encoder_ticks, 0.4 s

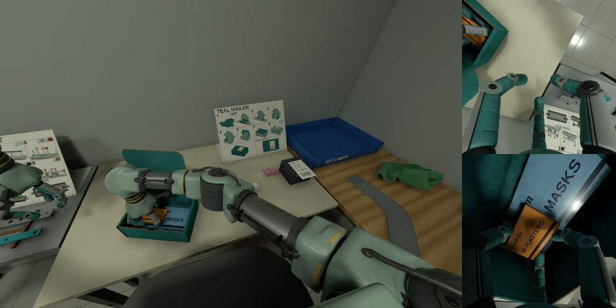R joints 70 -22 -83 51 102 -109 -54, 468 204 832, 0 0 -100, -94 33 0, 58, tips 0 -51 146, 24 16 145, -26 16 145. L joints 87 65 -74 95 135 -128 40, 477 430 1010, 0 0 -100, -81 58 0, 44, tips 0 30 146, 26 -15 147, -26 -15 146. Torso joints 368. Base. Camera 108 -18 1412, 74 -20 -65, -25 -97 0
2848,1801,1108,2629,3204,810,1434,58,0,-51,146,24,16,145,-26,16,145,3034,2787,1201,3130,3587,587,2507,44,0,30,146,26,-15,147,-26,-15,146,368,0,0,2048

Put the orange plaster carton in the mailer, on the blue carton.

2846,1801,1108,2629,3200,813,1433,43,0,-32,143,25,4,143,-28,5,144,3035,2785,1200,3131,3587,587,2511,45,0,30,146,26,-15,147,-26,-15,146,368,0,0,2048
